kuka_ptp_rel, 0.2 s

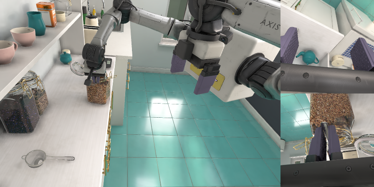R joints 106 35 -123 97 -84 86 -14, 530 -261 197, -11 -34 -93, 94 -33 1, 8. L joints 132 51 -101 118 123 -97 67, 391 221 465, 0 0 -100, 0 100 0, 94. Torso joints 535. Base. Camera 677 516 673, -38 -72 -58, -91 39 11

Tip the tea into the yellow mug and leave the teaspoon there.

R: PTP_REL {A1 0.53, A2 -1.99, A3 -1.51, A4 -1.17, A5 -0.07, A6 3.70, A7 -0.62}
R: GRIP(0.0)
L: PTP_REL {A1 -0.18, A2 0.08, A3 -0.10, A4 0.27, A5 -0.21, A6 0.24, A7 0.09}
SET_torso({t1 2.3})
